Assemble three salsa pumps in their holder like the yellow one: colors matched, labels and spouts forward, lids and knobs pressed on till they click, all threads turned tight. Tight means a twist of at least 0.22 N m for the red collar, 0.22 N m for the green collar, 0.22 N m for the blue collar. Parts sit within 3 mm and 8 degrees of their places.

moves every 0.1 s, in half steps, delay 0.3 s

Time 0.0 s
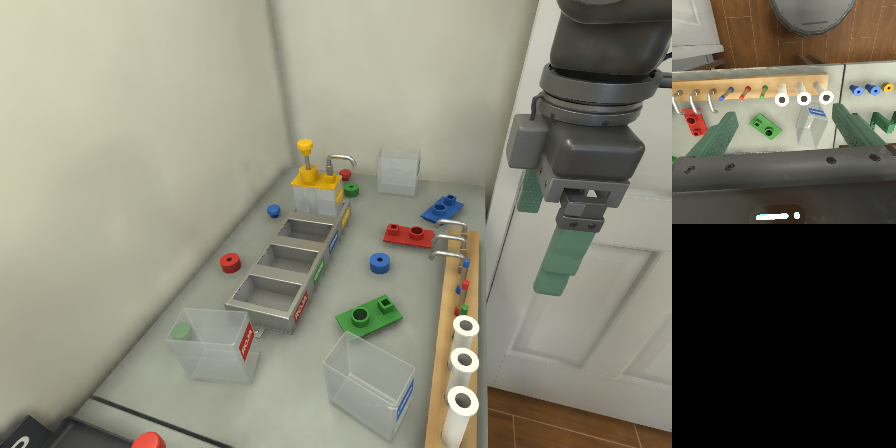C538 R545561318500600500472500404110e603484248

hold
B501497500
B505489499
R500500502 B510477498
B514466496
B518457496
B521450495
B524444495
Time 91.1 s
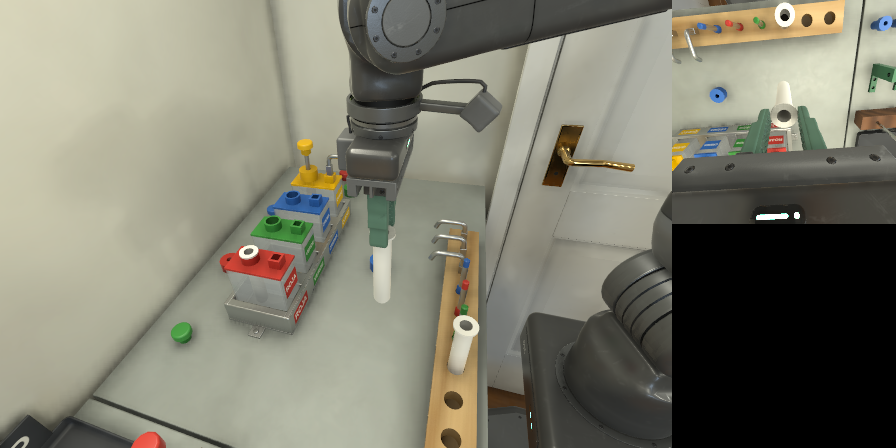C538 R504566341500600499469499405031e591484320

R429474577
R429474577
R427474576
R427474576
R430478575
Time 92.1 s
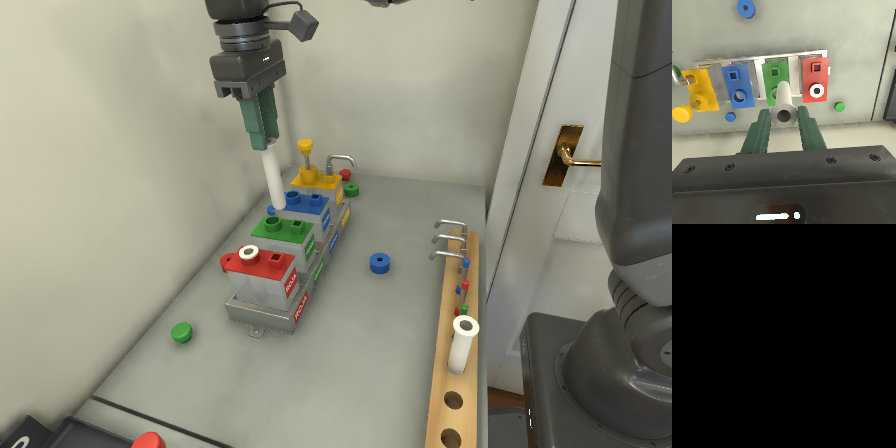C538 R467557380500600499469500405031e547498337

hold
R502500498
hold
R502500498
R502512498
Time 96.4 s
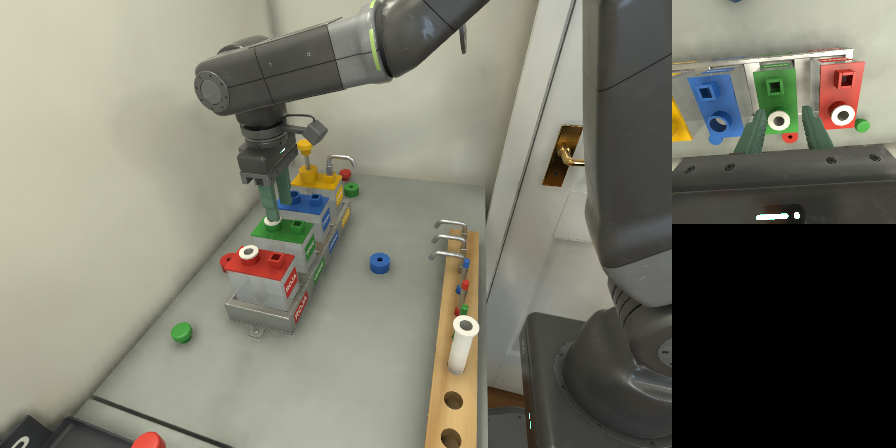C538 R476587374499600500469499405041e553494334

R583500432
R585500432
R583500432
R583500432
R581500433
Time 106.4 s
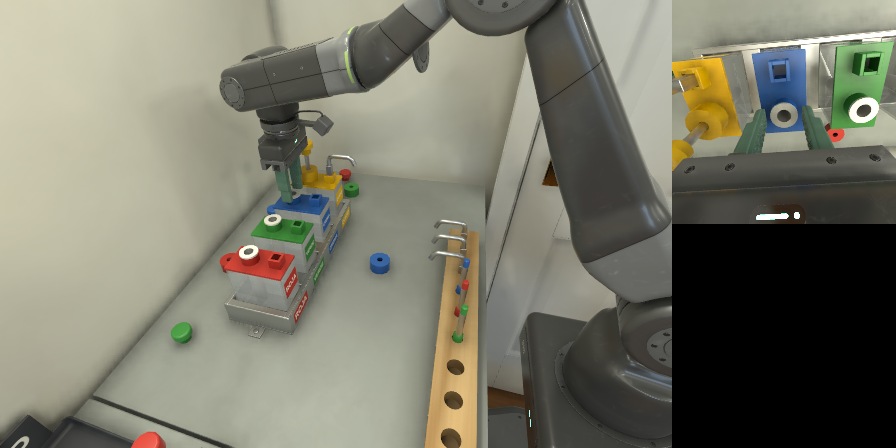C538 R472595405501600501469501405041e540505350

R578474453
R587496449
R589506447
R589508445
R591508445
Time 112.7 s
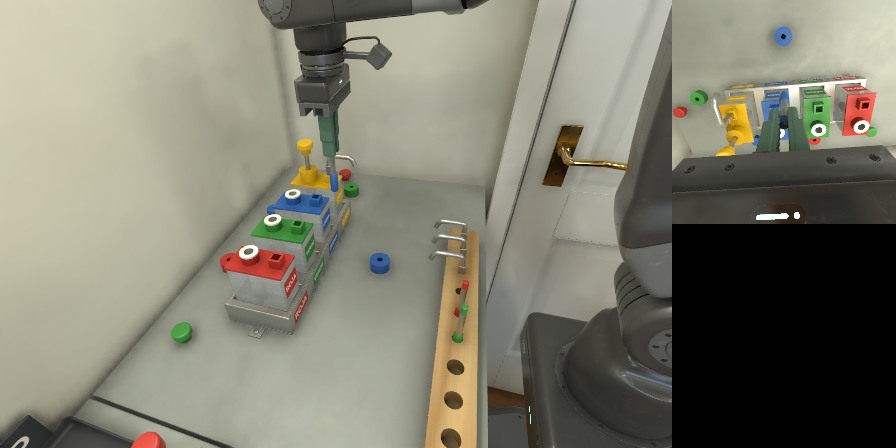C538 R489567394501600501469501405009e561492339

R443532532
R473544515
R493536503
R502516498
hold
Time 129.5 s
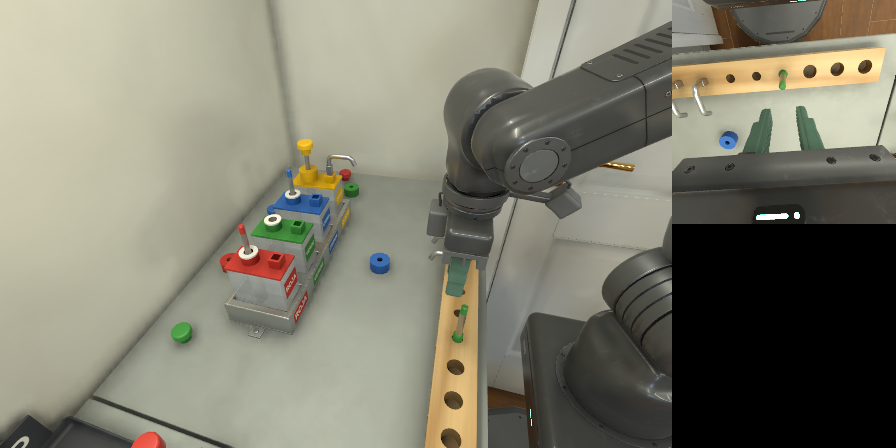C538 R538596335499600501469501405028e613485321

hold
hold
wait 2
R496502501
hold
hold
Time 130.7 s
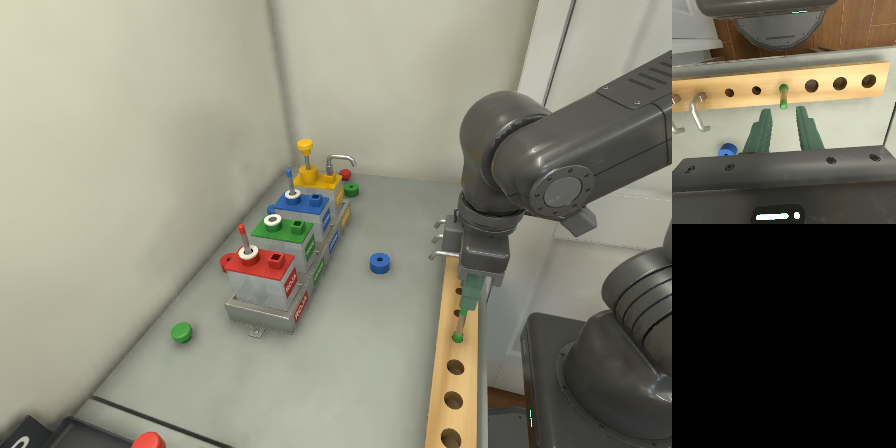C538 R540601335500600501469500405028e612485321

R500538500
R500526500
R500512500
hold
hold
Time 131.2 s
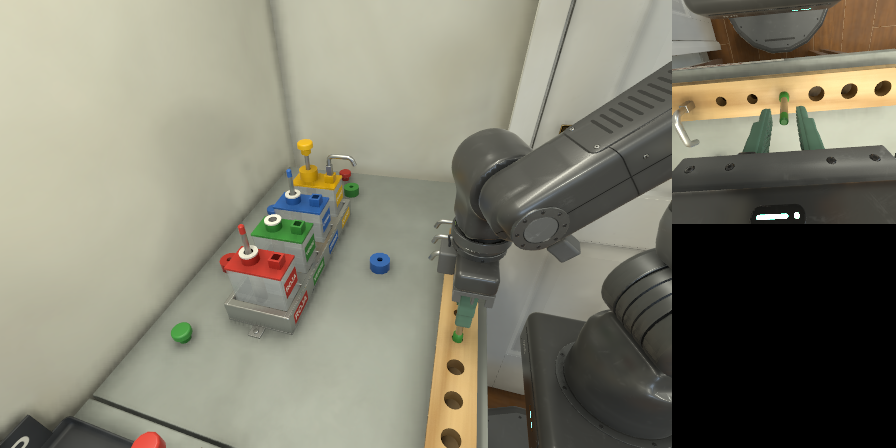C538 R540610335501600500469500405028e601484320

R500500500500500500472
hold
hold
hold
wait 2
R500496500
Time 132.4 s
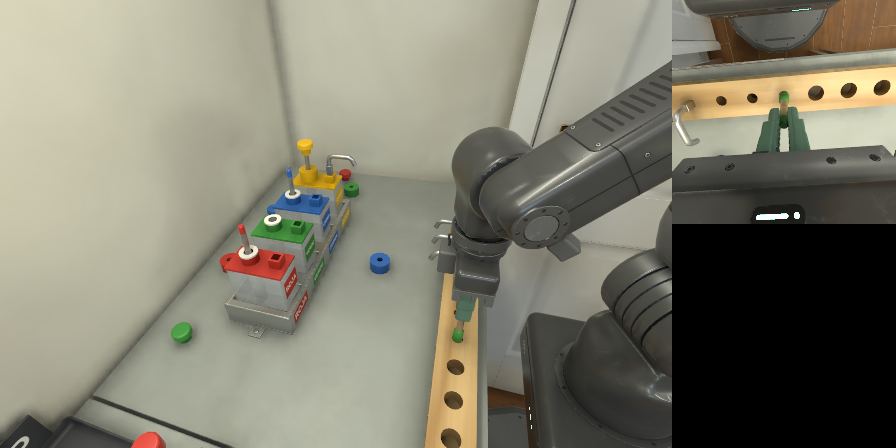C538 R540602335500600500469500405009e607484320

R445418535
R420442549
R408462557
R406472560
R406472558
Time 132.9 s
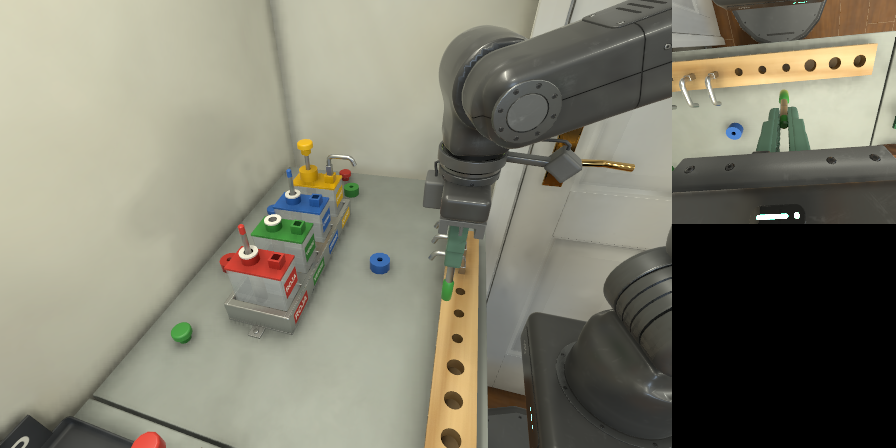C538 R527581343501600500469500405009e609485319

R408470559
R408470559
R408470559
R408470559
R408470559
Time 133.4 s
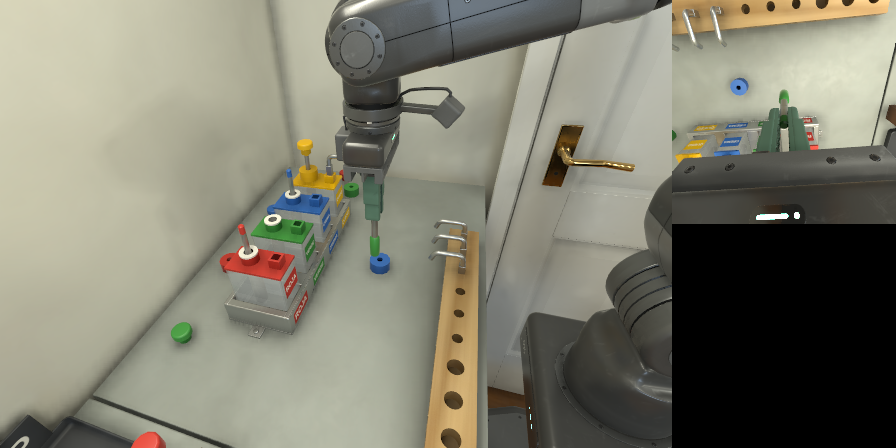C538 R504574358501600500469500405009e584485323

R408470559
R408470557
R411474555
R420496551
R431522544
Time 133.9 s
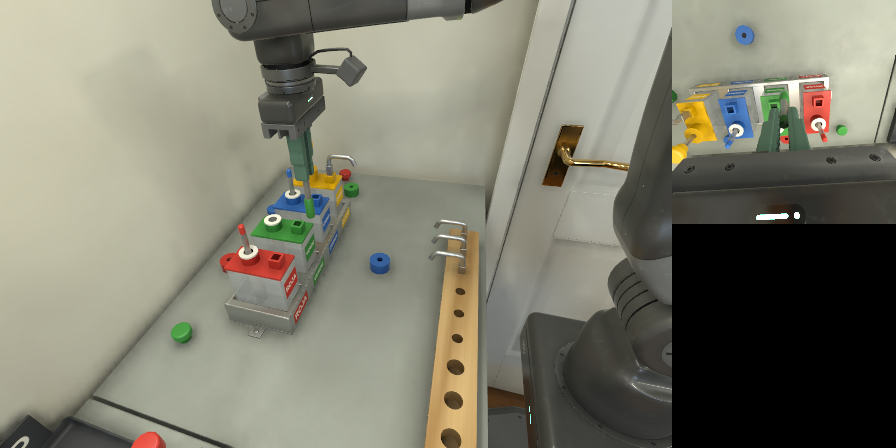C538 R479566374501600500469500405009e559491332

R459540527
R484544509
R500526500
R502508498
hold
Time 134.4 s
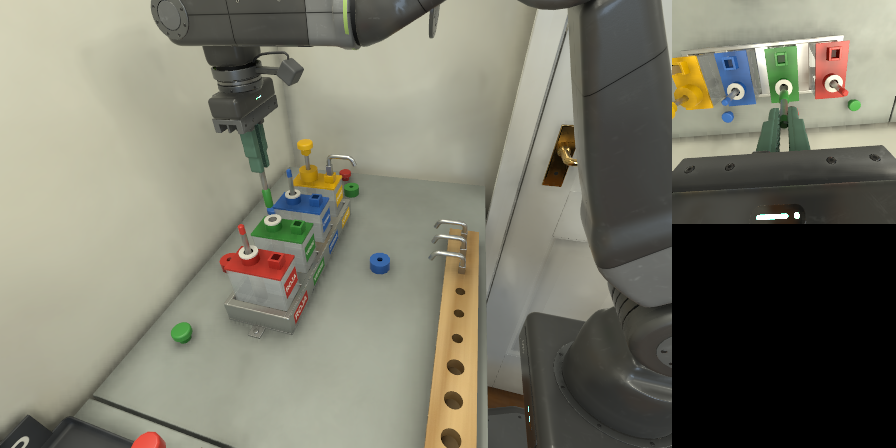C538 R464572384501600500469500405009e544500339

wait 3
R504498499
hold
R504496499
hold
R502498498
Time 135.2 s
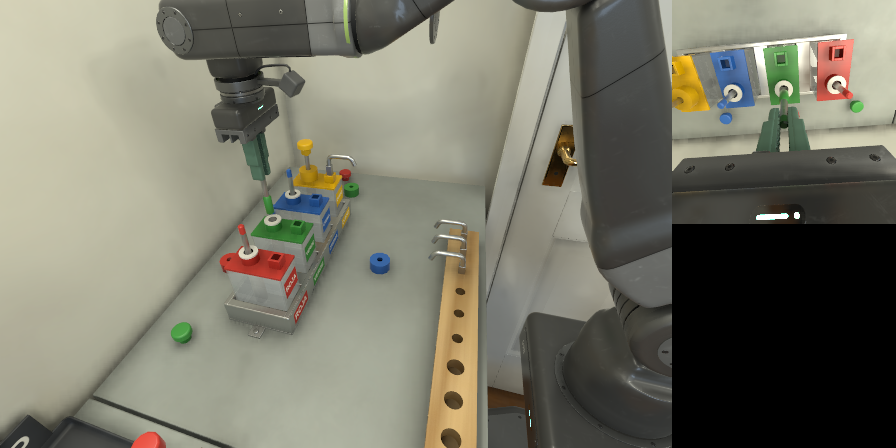C538 R464573383501600500469500405009e544500339

hold
R502506498
R502522498
R502532498500500502500
R502532498
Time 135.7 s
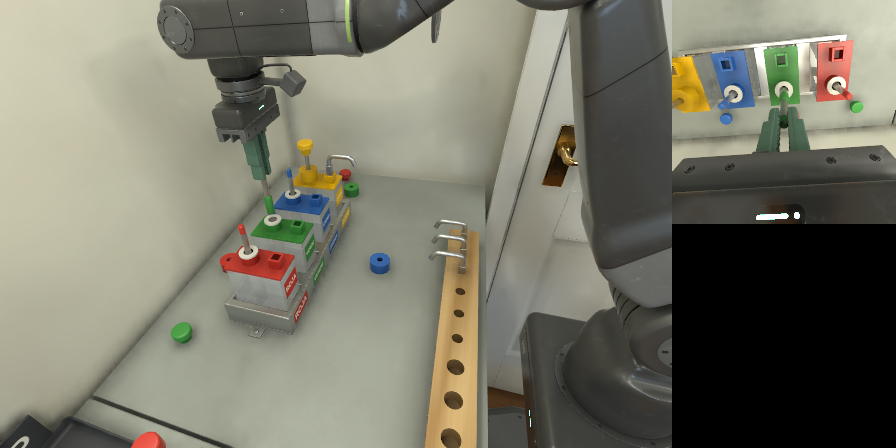C538 R464574383501600500469500405009e544500339

R502530500
R502540500
R500546500
R502544500
R502540498
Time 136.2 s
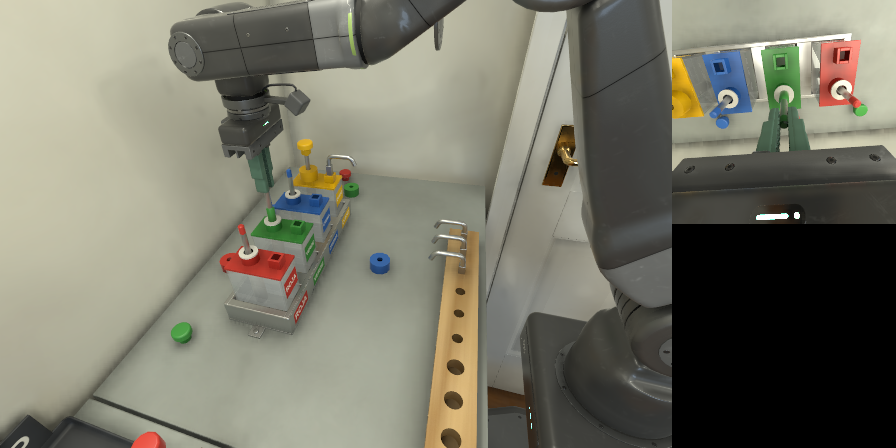C538 R464581383500600500469500405009e543500339

R502534498
R502524498
R502508500
R502502500
hold
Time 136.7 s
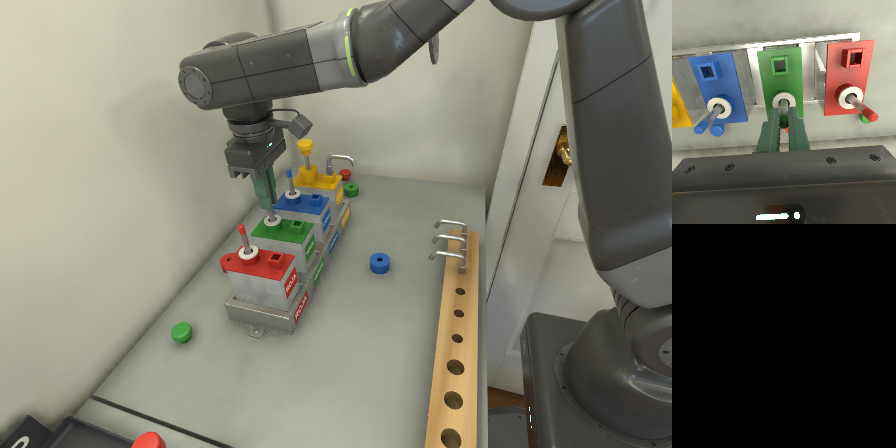C538 R464588383499600500469500405009e541501339

R502502498
hold
hold
R502498498
hold
hold
hold
R502498500500500500513
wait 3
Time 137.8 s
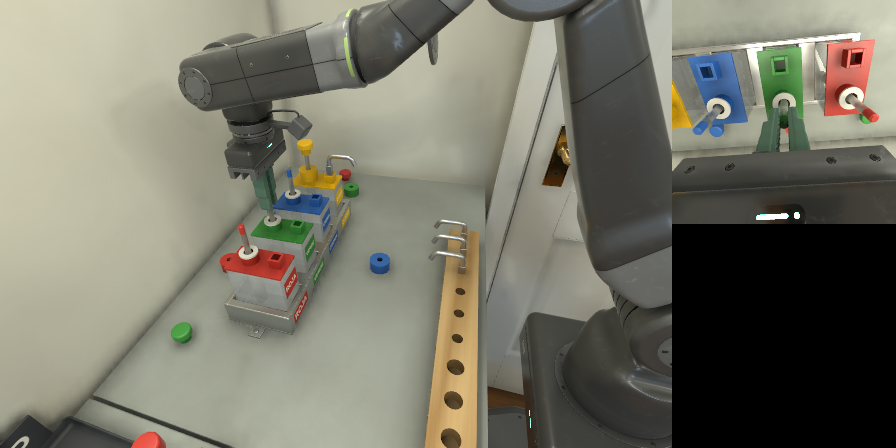C538 R464588383500600500469500405009e541501339

hold
hold
R502480498
R502458498
R509436497
R514434499500496500536
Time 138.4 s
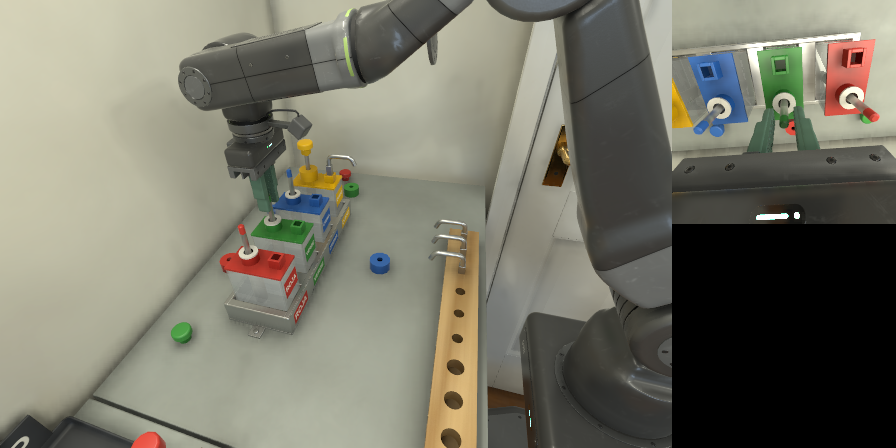C538 R464587383500600500469500405022e541501339

R531464499500490500500
R547506500500486500500
R565540502500482500500
R575558501502478500500
R582566499502476500500
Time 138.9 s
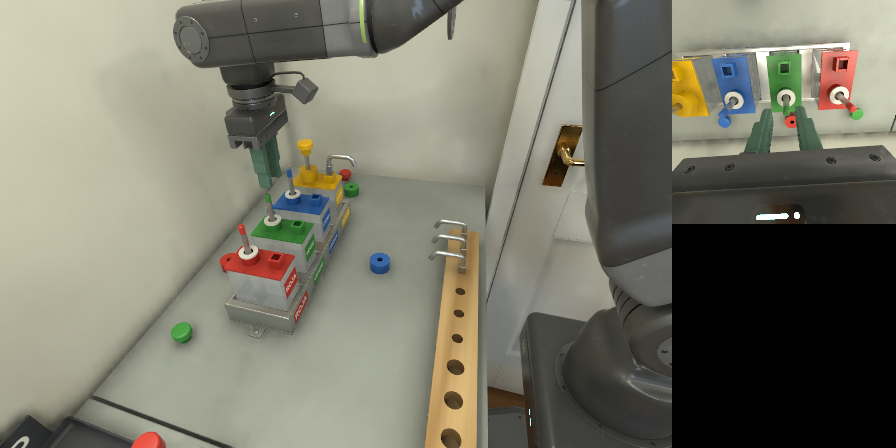C538 R472578383500600500477500403057e548497338

R582568499500476500500
R581568500500476500500
R579568500500476498500
R582566499500476498500
R579566500500478500500
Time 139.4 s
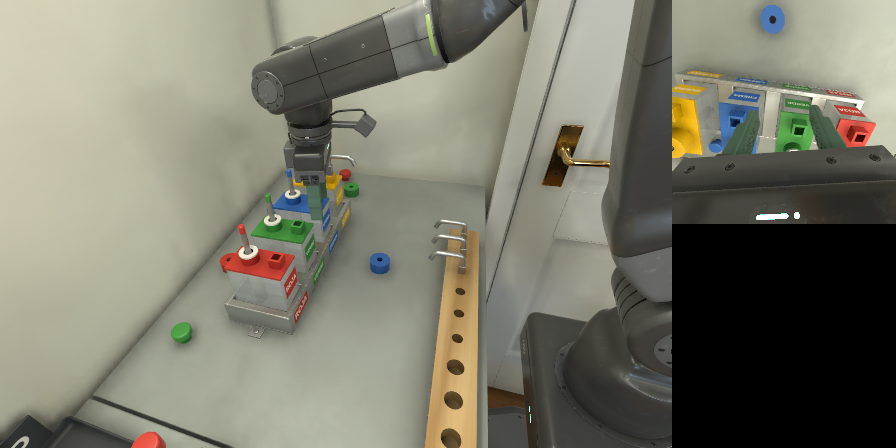C538 R491595383499600500496500400058e558492337

R575568499500478500500
R567568500500480500500
R547558498500486500500
R527544499502492500500
R513524498
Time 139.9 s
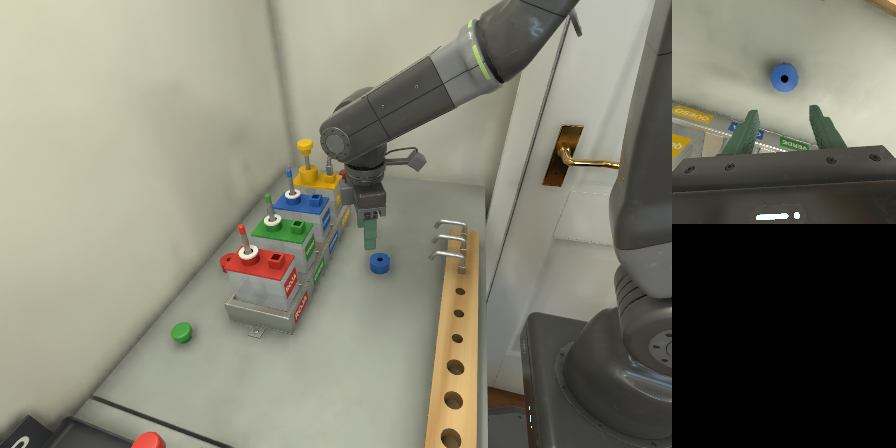C538 R512615383500600500518500402058e562491339

hold
hold
hold
R500506500500492500500
R500516500498484498500
R502528500498480498500
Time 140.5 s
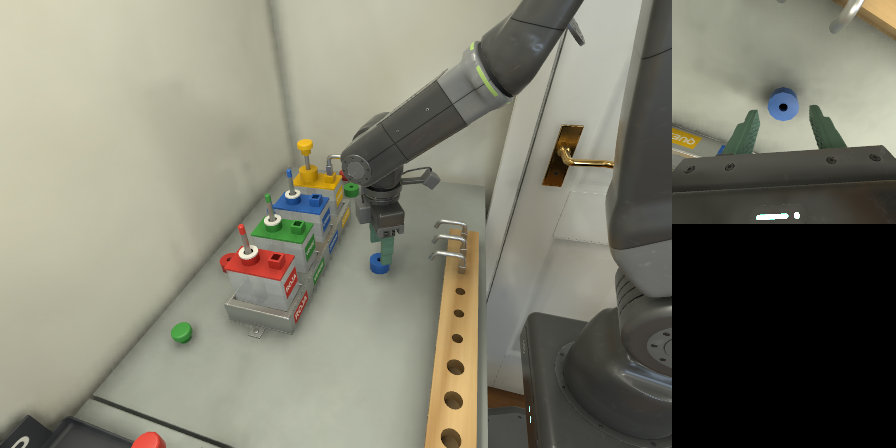C538 R514619383499600501521501402058e560492340

R500536500500480500500
R502536500500486500500
R502530500
R500518498
R500506498
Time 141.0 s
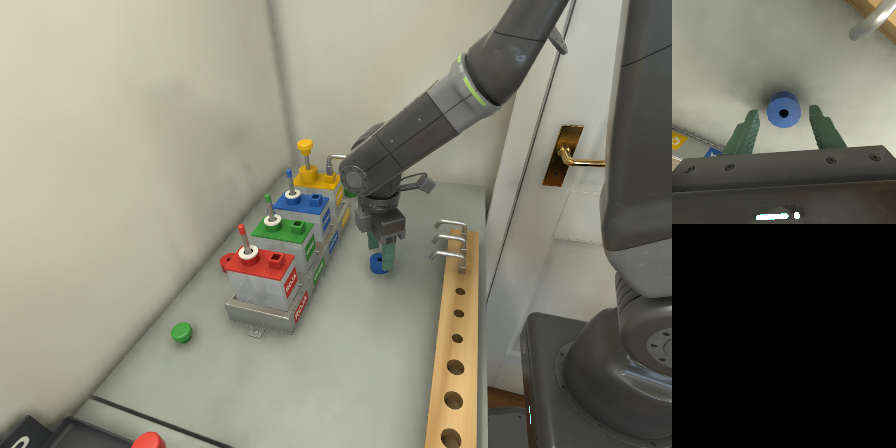C538 R514627384501600500536500407058e554495343

hold
hold
R502498498500500500467
hold
hold
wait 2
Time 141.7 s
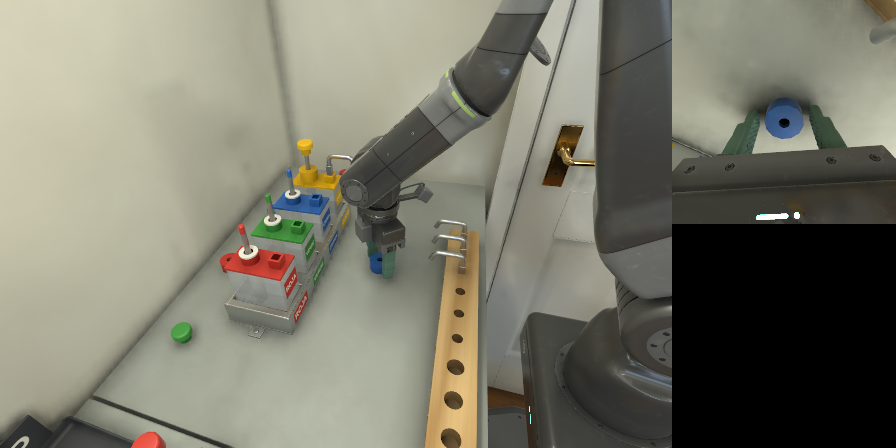C538 R514629384501600500536500407058e552496344

hold
R500488500
R500468500
R500440500
R498416500
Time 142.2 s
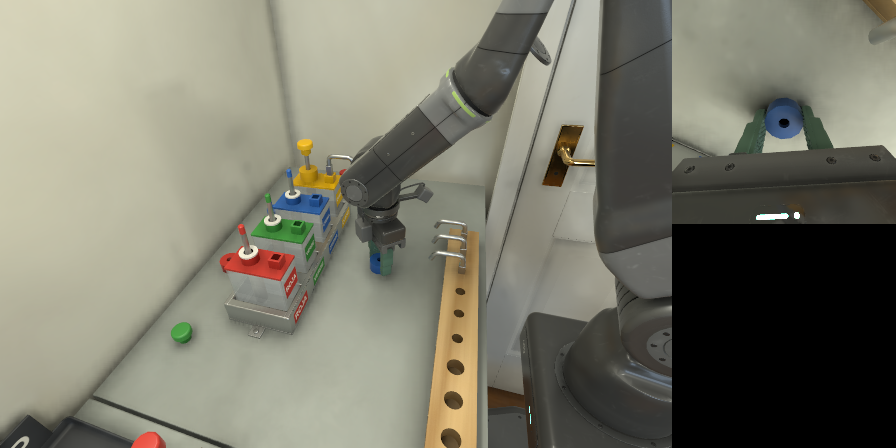C538 R514629384501600500536499407040e553496344

R489406504500496500500
R474406511500490500500
R458412521500484500500
R444420528500480500500
R435428531500478500500
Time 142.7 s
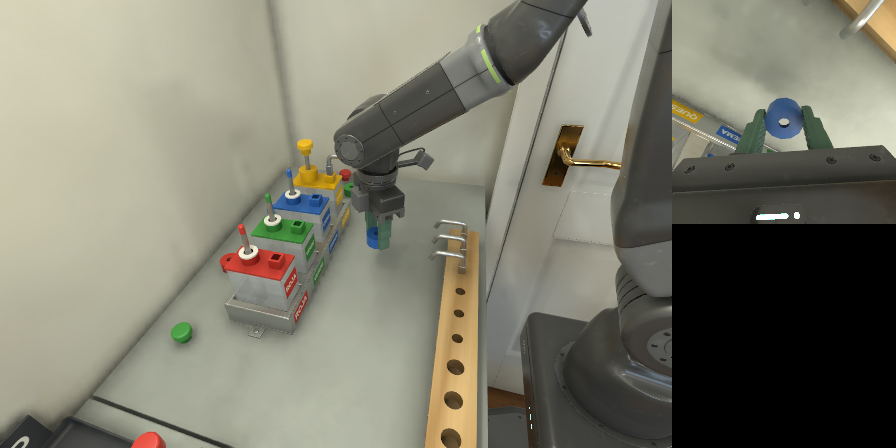C538 R510605386500600500540500409040e564490338

R431432532500478500500
R431432532500478500500
R433432533500478500500
R435434531500478502500
R440438530500478502500
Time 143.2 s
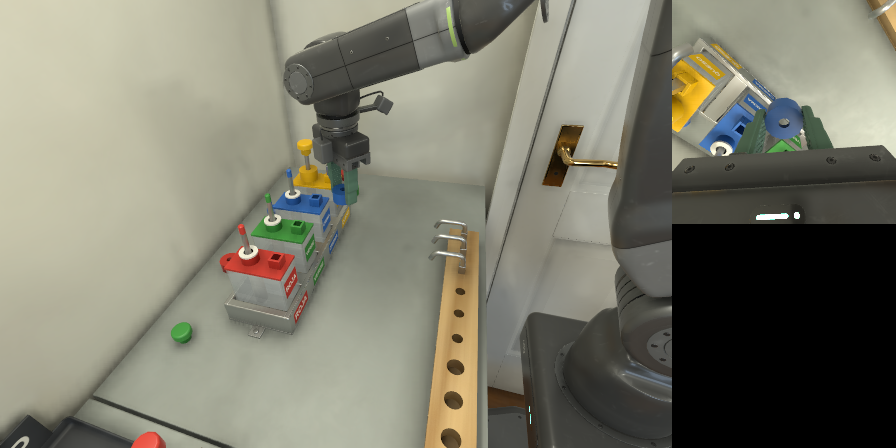C538 R494588394501600500556499417040e560492340

R440452530500480500500
R435472531502478500500
R444498527502480500500
R467518516500488502500
R487522506500496502500
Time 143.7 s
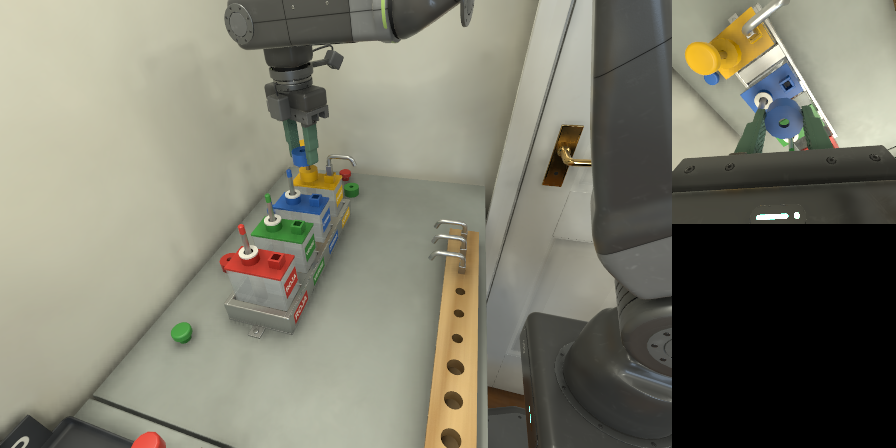C538 R475574403501600500574500432040e548499346

R496510501
hold
hold
hold
R505518497
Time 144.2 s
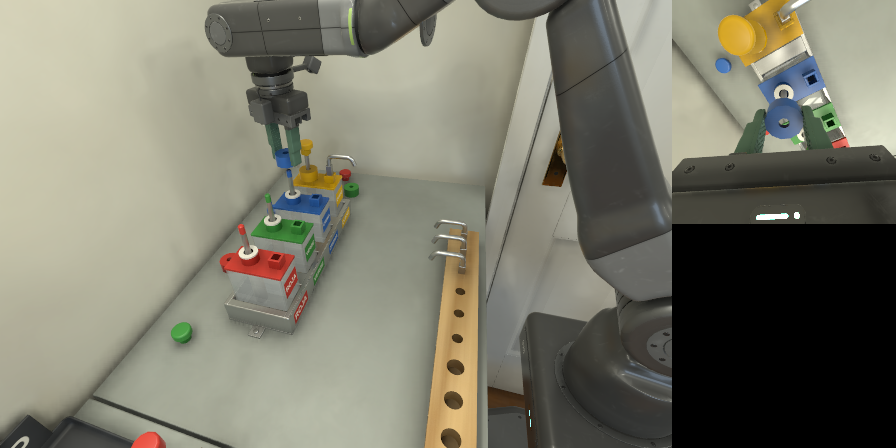C538 R471578405500600500576500435040e543503349

R505536497
R502540498
R500536500
R502536498
R500536498
R500534498500506498500
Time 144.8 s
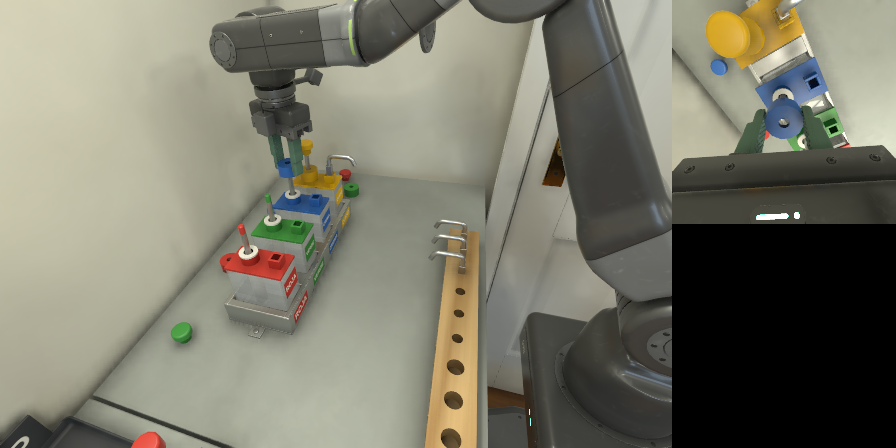C538 R472586405500600500576500435040e542504349

R500530500500514498500
R500520500500524500500
R500512498502532502500
R502508498502536500500
R502508498500536500500
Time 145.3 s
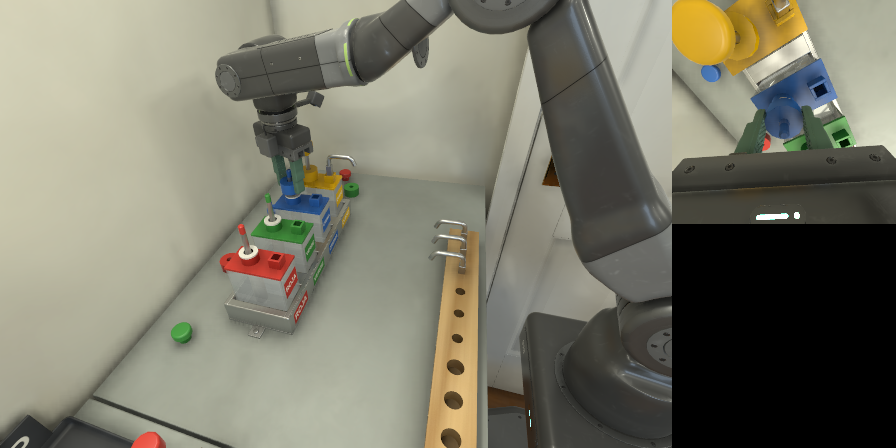C538 R471594405501600500571499429040e539506350

R500508498500530500500
R502504498500520500500
R502500498500510500500
hold
hold
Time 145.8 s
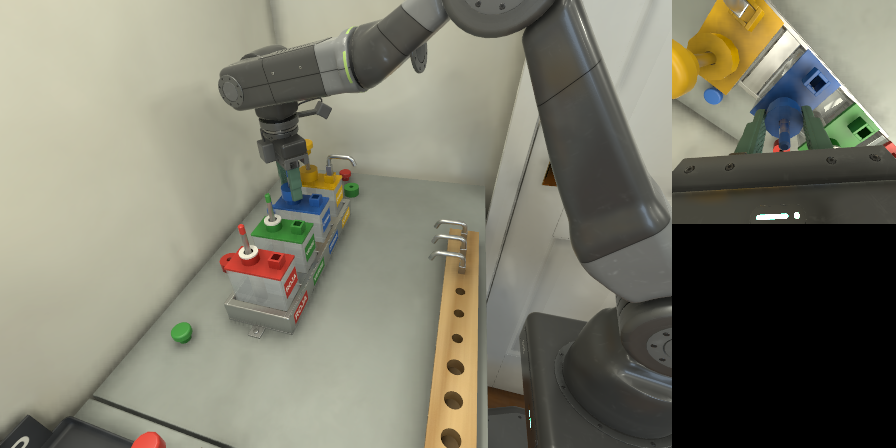C538 R471597405501600500547500412040e539506351

R502504498500516500500
R502510498500536500500
R500508498500566500500
R500504498502594500500
R500504498502608500500
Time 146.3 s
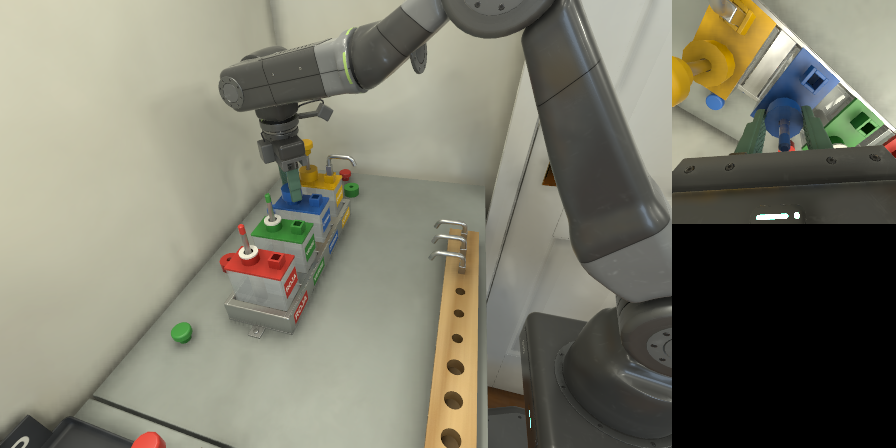C538 R471597405501600500537500407040e539506351

R500504498500606500500
R502504498500580498500
R502504498502554498500
R502504498502540498500
R502504498500538498500
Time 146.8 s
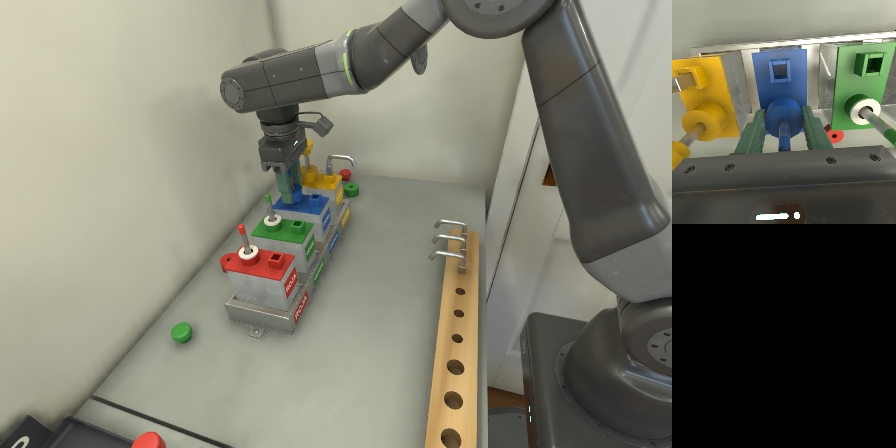C538 R471598405501600499455500411040e539506351

R502504498500538498500
R502504498500542498500
R502504498502566498500
R502504498502594498500
R502504498500608498500
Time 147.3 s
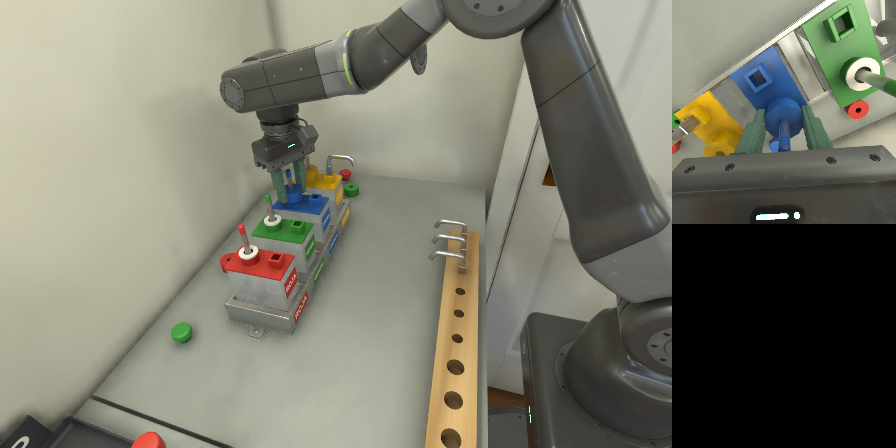C538 R471598405500600499425500434040e539506351

R502504498500610498500
R504504499500612498500
R504504499500612498500
R504502499500612498500
R504502499500610498500
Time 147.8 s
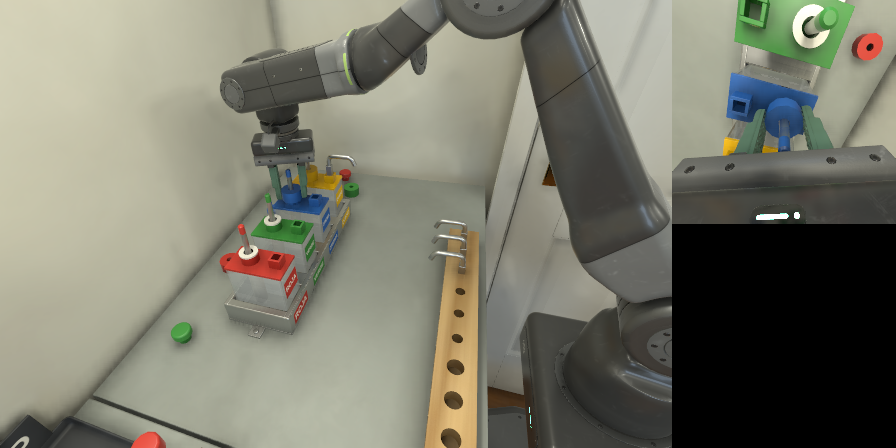C538 R471598405500600499401500516040e539506351

R504502499500610498500
R502502498500612498500
R502502498500612498500
R502502498500604498510
R502502498500566498509
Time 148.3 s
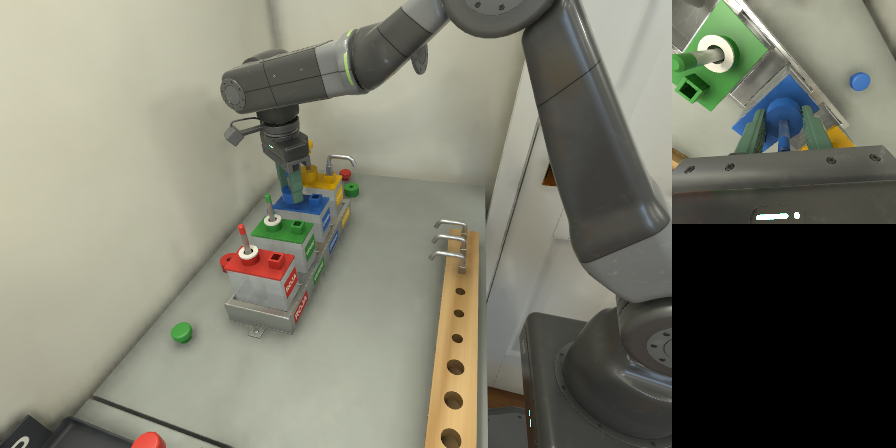C538 R471598405500600500463500593040e539506351

hold
R503502496498504500500
hold
R504498499500500500500
hold
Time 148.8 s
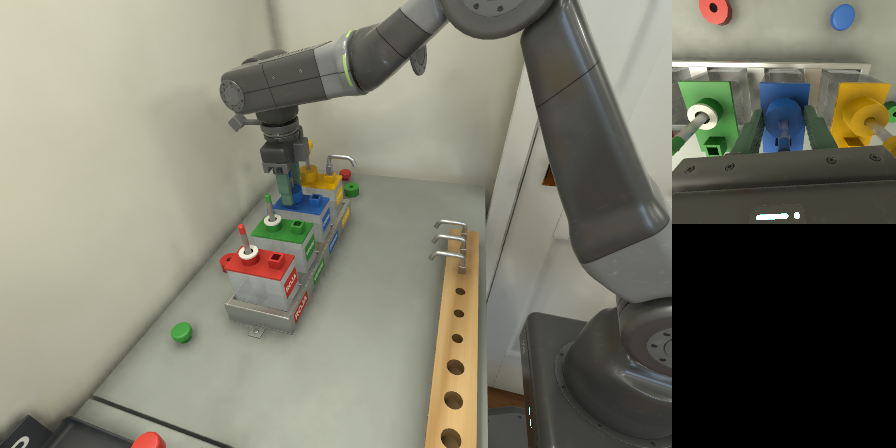C538 R471598405501600500522500598049e539506351

hold
hold
R500498498500454500500
R500498498500408500500
R502498498500390500500
R502498498498390500500
